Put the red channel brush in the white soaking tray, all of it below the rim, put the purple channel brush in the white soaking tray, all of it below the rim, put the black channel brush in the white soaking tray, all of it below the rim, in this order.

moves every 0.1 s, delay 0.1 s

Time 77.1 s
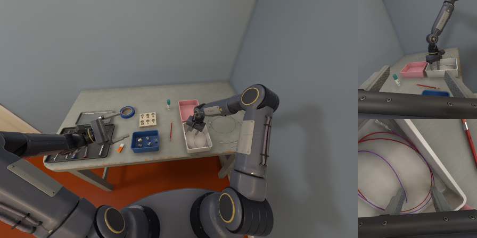C550 R524688379484598507411482543052e568574333 L436625348586507550544538419110e398555278

R504498497501479504500
R503499496500478503500
R503499496500479503500
R503499496501479503500
R503499497501479503500
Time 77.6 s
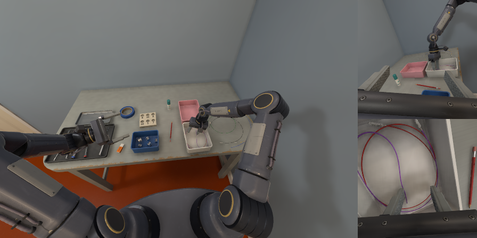C550 R525688377475597500403475505052e580581332 L436625348586507550544538419110e398555278

R502499497500484503500
R501499497500490502500
R501499499501495501500
hold
R500499499500500500500
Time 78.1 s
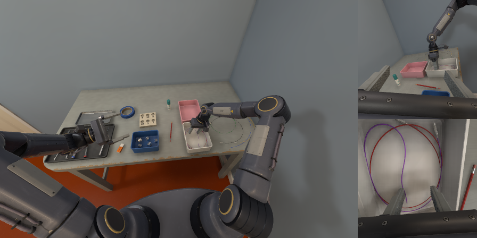C550 R526688376472596495406471483052e585585332 L436625348586507550544538419110e398555278

R500499499
R500499499500500500497 L501500499500500500497
R501500500500501500500 L506501499499500502500
R501500501499503499494 L513504500498499505489
R502500502499505498500 L522508500497498508500
R501500503499506497500 L532511501496498511487
R501500504498507497500 L541515502495498515500
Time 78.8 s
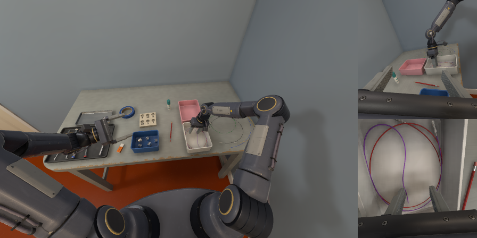C550 R527688377473596495405473488046e584585332 L442628348585514551543539418099e400553277

R502500504498508497495 L549518502494497519486
R502500504499508497500 L553520502493496521500
R501500504499508497497 L556521502492496522486
R502500504498508497500 L554520502493495522500
R502500504498508497497 L551519501493495521486
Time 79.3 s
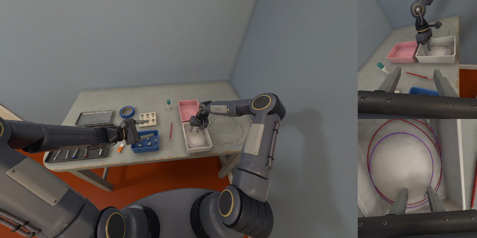C550 R527688380478597496403478503038e580584334 L468638351571548552534542416059e412545278

R501500503499507498500 L545517500494496518500
R500500502500506498500 L540515500495497516500
R501500502500505498500 L535513499495497514486
R501499502499503499500 L537513500495497515500
R500499501499502499500 L541514500495497517500
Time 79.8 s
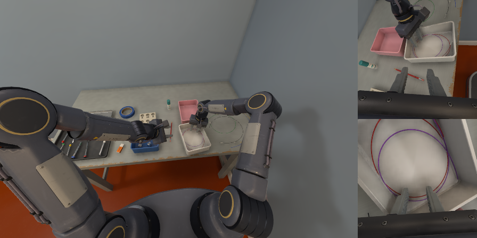C550 R528689382482598496403482515035e577583334 L492647351547573549526542413031e435541286

R500500500500502499500 L545514501495496518487
L549516501495496520500
L549517501495496520491
L545518501495496518500e554527512
L536519501496497515493e547529511
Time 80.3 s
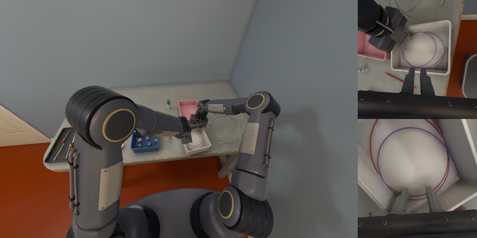C550 R528689383482598496403483518035e576584335 L517656353515589542517540410007e471546290

L527521502497498512500e539530511
L518523504498498508500e529528511
L509525505499499504500e520524511
L503526505e514520511
L499526505500500500500e511519510
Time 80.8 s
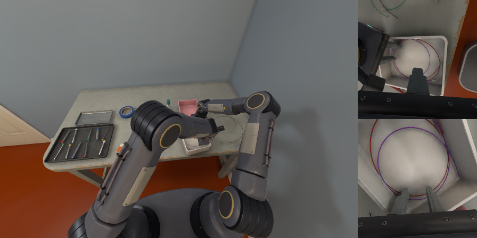C550 R528689382482598496403483518035e575583335 L530668355495593537513537408000e490560296

L498523505
L498520504
L499515503
L499510501
L499505500
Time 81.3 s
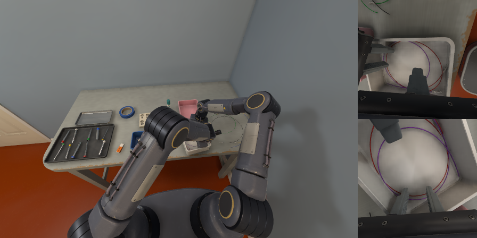C550 R528689382482598496403483518035e575583335 L530681358495593537513537408000e494568300

L499501500
hold
hold
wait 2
R499499499 L499499498
R498498499 L498498498
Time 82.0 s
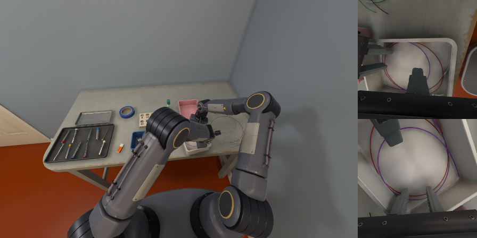C550 R528689382482598496403483518035e575583335 L530682358495593537513537408000e495569300

L499498498
hold
hold
hold
R499496499 L499495498
R499491499500500499500 L499490497
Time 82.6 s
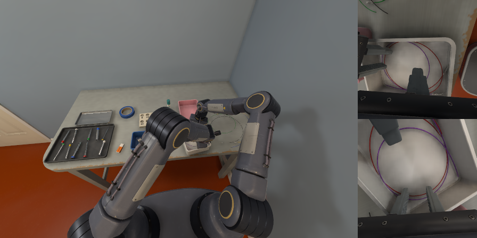C550 R527688382482598496403483518035e575583335 L530682358495593537513537408000e494569300

R500484499501500498500 L500483495
R500478499501500497500 L499476494500500500510
R502472499502499496500 L497469492500500499506
R504469499503498496497 L493465491500500497511e483475488
R509471499507495495500 L485467491501500494500e475471488
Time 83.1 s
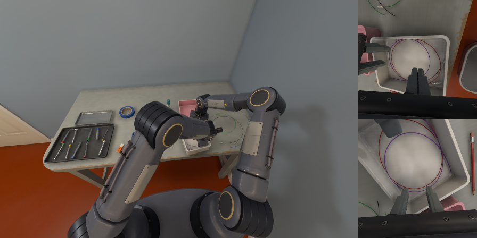C550 R528678382487599498402488517035e574576332 L529670355496593537514537408008e490562297

R516474499512491495500 L475470492501500490517e463469491
R523480499516486494500 L464476493500499485500e450471494
R529484500519482493492 L455479494500499481540
R532487500522480491500 L450483494500499479529
R534489500523480490496 L448485494500499478532
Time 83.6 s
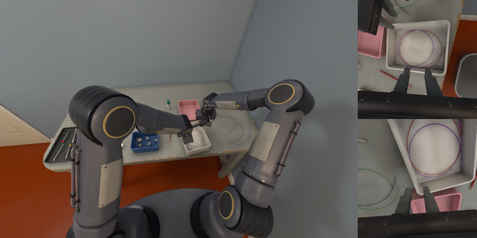C550 R540666383496597524400498490023e578562320 L512656352520590538524533409036e467546292

R527492498518484491500e494478480 L457489494500500482500e426499500
R518494498513489492500e486483488 L470492496500500487500
R517495499511491493500e485487492 L475494498500500490500
R516495499510492493500e493492494 L476494497500500490500
R516495498510492493497e507498494 L476493496499500490518
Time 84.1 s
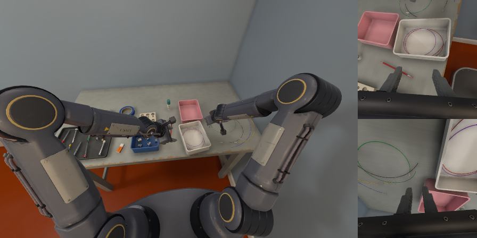C550 R553663383500586551407519468019e575551310 L492651349544581539533526409061e431545291

R515495498509491493500e520504493 L475493497499500490500
R516496498509490492500e527508493 L473493497499500489500
R517496499509491491500e527510492 L473492497500500489500
R517495499509491491500e524509492 L472492497500500488516
R518496498506489489500e517505492 L470492496499500487500
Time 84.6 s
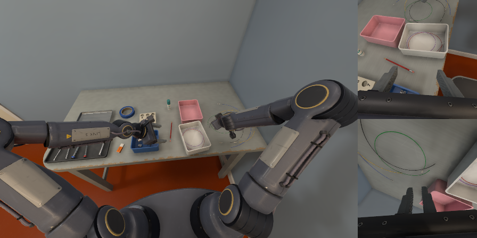C550 R562661382503576565418539458016e585552306 L478647348559571538537518409086e398558284

R520498497504487487497e511502493 L465490497499500485500
R520500496502486486500e507500493 L463489496499500484511
R523502495497483484500 L463489496499500484500e460562461
R526506494491480482500 L466490496499501486504e470563466
R526510493486476481500 L472492497499501489500e480555474
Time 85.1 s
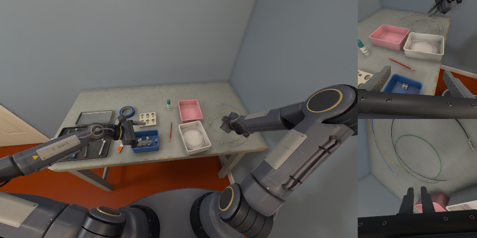C550 R574661381503574567446558438013e590553302 L460641346577553537540506409110e372586266

R525510492484475483500 L482495498499500493500e490538484
R526509492483474484500 L492497499499500496500e495522492
R526509491483473485500 Le498509498
R525509491484473487500
R527510490483472488500 L501500499
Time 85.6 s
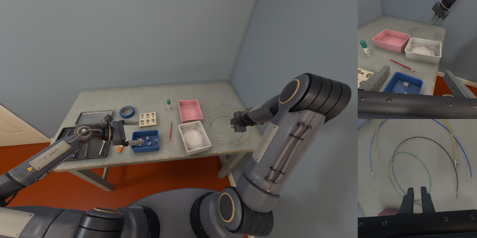C550 R588667377501590543502543410013e576549308 L453639345581546536540501408110e366604257

R526510490483471490500
R525510491484471493500
R524510491485472495500
R522511492486473496500
R519513493488477497500
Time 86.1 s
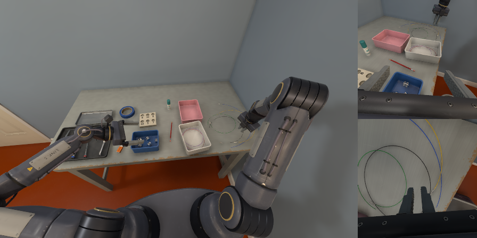C550 R601672372500599514556512418013e577556315 L453639345581546536540501408110e366604257

R515516494490482499500
R510519496494488500500
R506521497497493500500
R503521498
R500518499499499500500
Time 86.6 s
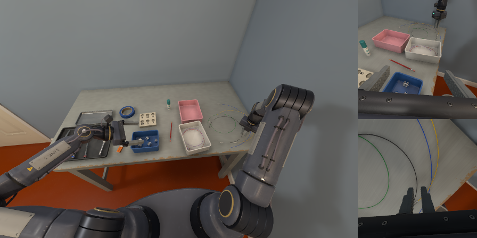C550 R607683370499600501575501434013e582566322 L453639345581546536540501408110e366604257

R500512500
R500508500
hold
R500500499
hold
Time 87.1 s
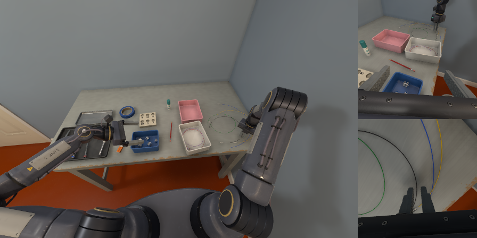C550 R608688371499600500576500435013e583571325 L453639345581546536540501408110e366604257

hold
hold
hold
L501500499
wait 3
R500501499501501500500
R499503499501503500500
R499504498500505500500
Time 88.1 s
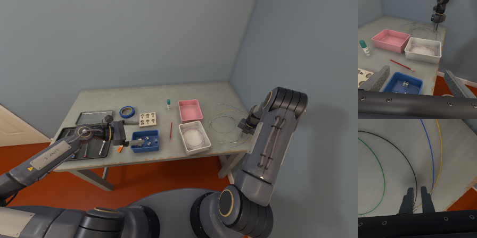C550 R608688371499600500575501434013e583570325 L453639345581546536540501408110e366604257

R499505499500505500500
R500505499500503500500
R500504499
R500503499
R500503500
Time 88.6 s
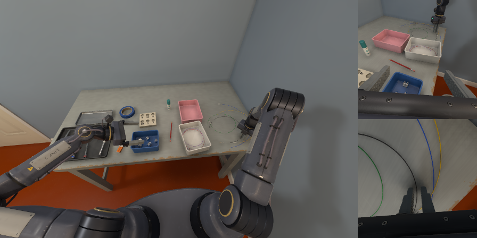C550 R607691370499600500571501429013e582572326 L453639345581546536540501408110e366604257

R500502500
R500502499
hold
R500502499
R500503499
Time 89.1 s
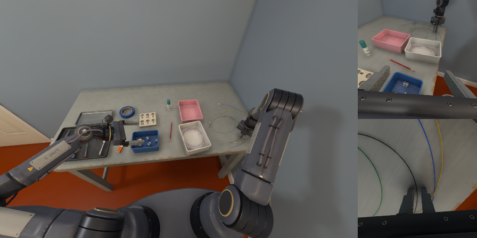C550 R607692370500600500571501430013e583573327 L453639345581546536540501408110e366604257

R500499499
hold
hold
hold
hold
hold
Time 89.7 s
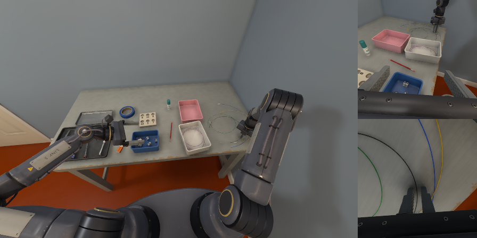C550 R607692370499600500571501430013e583573327 L453639345581546536540501408110e366604257

R500499499500500500486
hold
hold
hold
hold
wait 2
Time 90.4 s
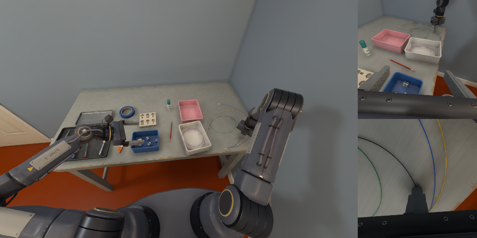C550 R607692370499600500571501430000e583573327 L453639345581546536540501408110e366604257

R500500499
hold
hold
R500496499
R500492499
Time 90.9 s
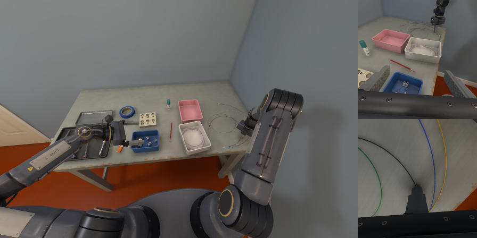C550 R607692370499600500571501430000e583573327 L453639345581546536540501408110e366604257

R500485499
R500480499
R500476499
R500474500
R501475500
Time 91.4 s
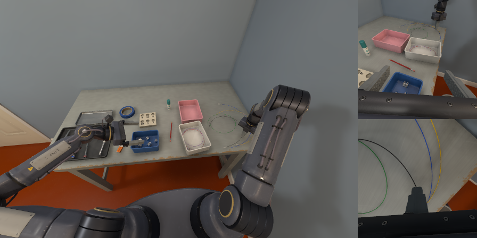C550 R607682370500600500571501430000e581568324 L453639345581546536540501408110e366604257

R500479499
R500484499
R500489499
R500494499
R500498499
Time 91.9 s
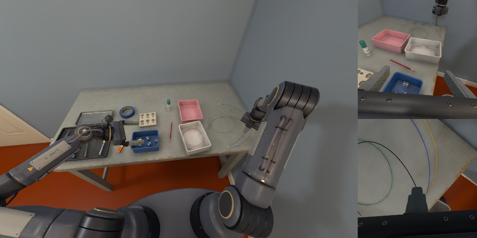C550 R607674370500600500571501430000e580562320 L453639345581546536540501408110e366604257

hold
hold
hold
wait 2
R501500499
hold
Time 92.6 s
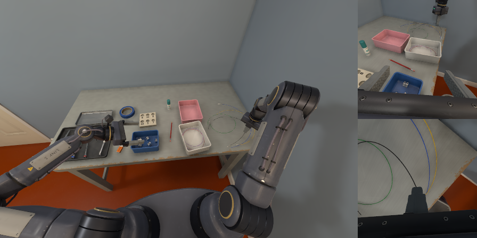C550 R607674370499600500571501430000e580562319 L453639345581546536540501408110e366604257

hold
hold
R500497500
R500494500
R500490499
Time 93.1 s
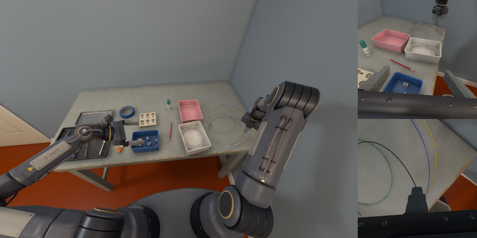C550 R607673370499600500571501430000e580562319 L453639345581546536540501408110e366604257

R500487498
R500482498501500499500
R500478498
R500473498502500498500
R499469498502500497500
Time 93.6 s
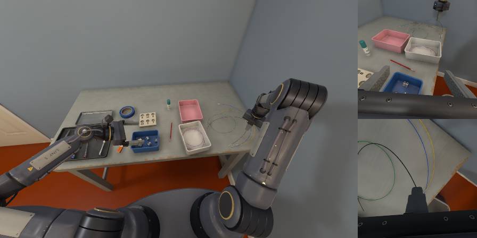C550 R607665370500600501571501430000e579557316 L453639345581546536540501408110e366604257

R499464497503500497500
R499460497504500497500
R500457497504500496500
R499456497504500495500
R499456496504500495500
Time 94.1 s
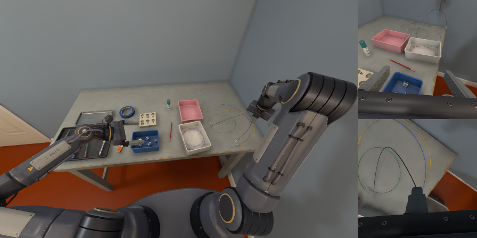C550 R607645369507599508571501430000e575546304 L453639345581546536540501408110e366604257

R499455496505500495500
R499455496505500495500
R497457496504498496500
R494460496503496496500
R490465495502494497500
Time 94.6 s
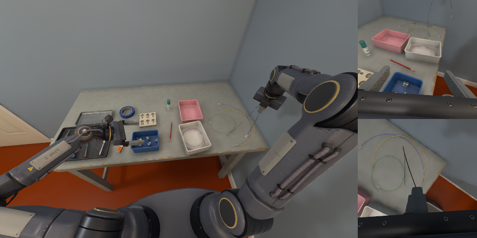C550 R606621368516597517572500431000e573537288 L453639346581546536540501408110e366604257

R486469495502490497500
R483473495501488498500
R478477494499485499500
R475481494498482500500
R471486494498479501500
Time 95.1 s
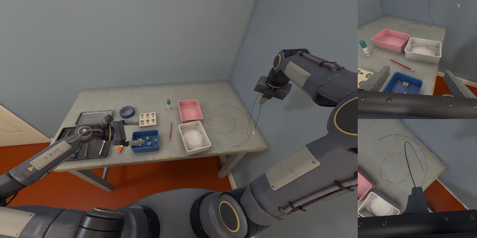C550 R597605365516596522584498446000e574535276 L453639346581546536540501408110e366604257

R468489494498477501500
R465492493497475501500
R464493493498474502500
R464493493499474502500
R464492492499474502500
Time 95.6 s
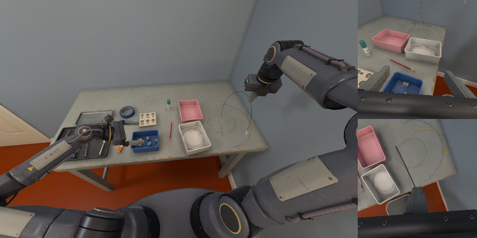C550 R579599362504597523599498488000e575534271 L453639346581546536540501408110e366604257

R463492492500473502500
R464493493501474502500
R465493493501475503500
R465493493502474503500
R468493494503476502500
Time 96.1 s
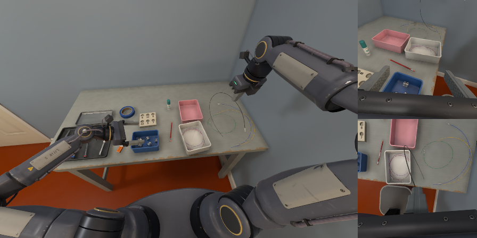C550 R559595359490597522593502537000e576534268 L453639346581546536540501408110e366604257

R471494494503479502500
R475495495503482502500
R479495495503485501500
R482495496503487501500
R487497497502490502500
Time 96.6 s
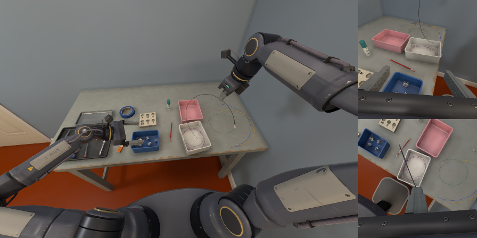C550 R544592356479595521572501570000e576534268 L453639346581546536540501408110e366604257

R491498497501493501500
R494498498501496501500
hold
hold
hold
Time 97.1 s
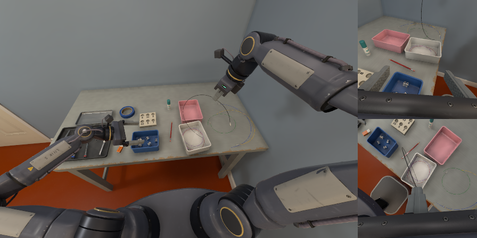C550 R539591355474594520563500578000e576534268 L453639346581546536540501408110e366604257

hold
hold
R501500498
hold
hold
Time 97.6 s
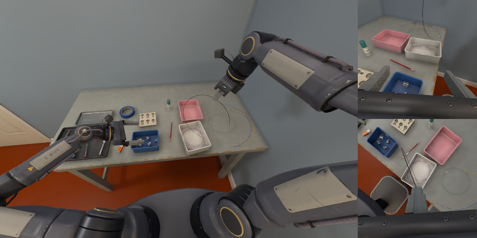C550 R539591355474594520563501577000e576534268 L453639346581546536540501408110e366604257

R501499499
hold
hold
hold
hold
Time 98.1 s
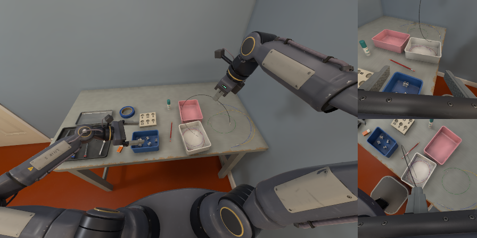C550 R539591355474594520563501577000e576534268 L453639346581546536540501408110e366604257

hold
hold
hold
hold
hold
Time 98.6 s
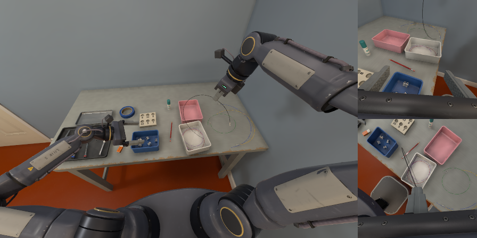C550 R539591355474594520563501577000e576534268 L453639346581546536540501408110e366604257

hold
hold
hold
hold
hold
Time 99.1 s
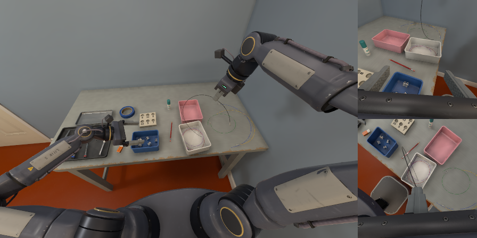C550 R539591355474594520563501577000e576534268 L453639346581546536540501408110e366604257

hold
hold
hold
hold
hold
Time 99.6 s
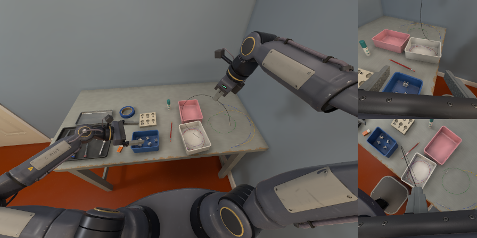C550 R539591355474594520563501577000e576534268 L453639346581546536540501408110e366604257

hold
hold
hold
hold
hold
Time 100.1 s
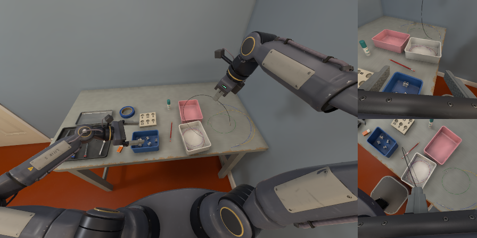C550 R539591355474594520563501577000e576534268 L453639346581546536540501408110e366604257

hold
hold
hold
hold
hold
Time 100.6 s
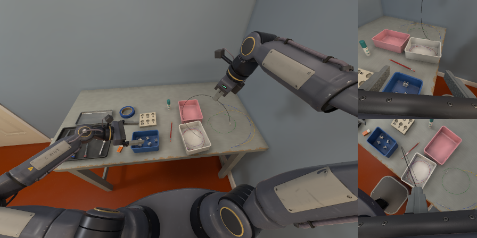C550 R539591355474594520563501577000e576534268 L453639346581546536540501408110e366604257

hold
hold
hold
hold
hold
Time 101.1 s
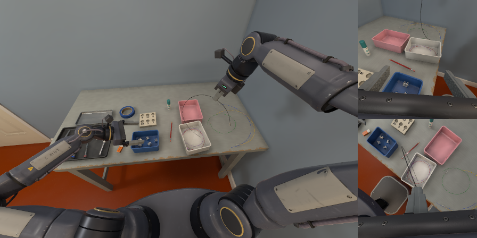C550 R539591355474594520563501577000e576534268 L453639346581546536540501408110e366604257

hold
hold
hold
hold
hold
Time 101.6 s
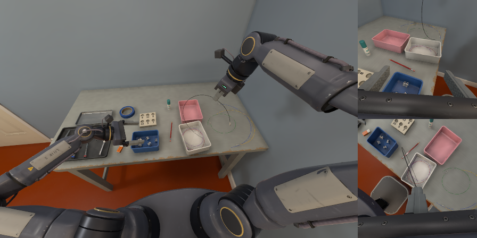C550 R539591355474594520563501577000e576534268 L453639346581546536540501408110e366604257

hold
hold
hold
hold
hold
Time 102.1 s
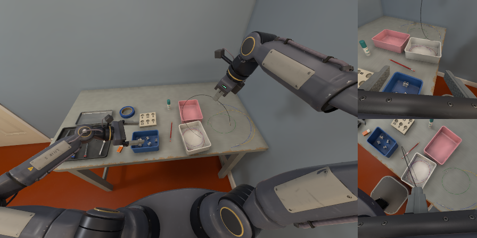C550 R539591355474594520563501577000e576534268 L453639346581546536540501408110e366604257

hold
hold
hold
hold
hold
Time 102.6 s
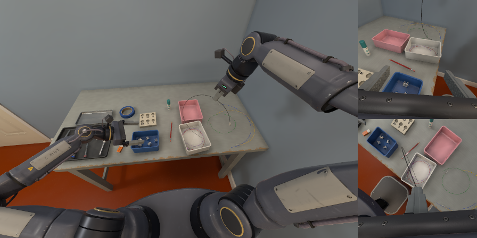C550 R539591355474594520563501577000e576534268 L453639346581546536540501408110e366604257

hold
hold
R501506499499499497500
R501513498496499494500
R500524498493499491500
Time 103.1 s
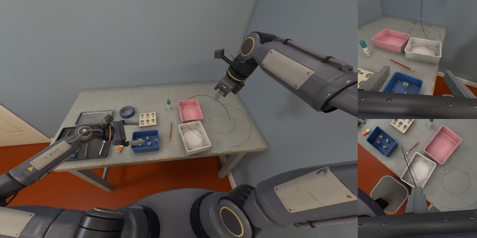C550 R539592355476595520563500578000e576534269 L453639346581546536540501408110e366604258

R499532499491498488500
R499537499489499487500
R498539501489500487500
R497538505490502489500
R496537509492503491500
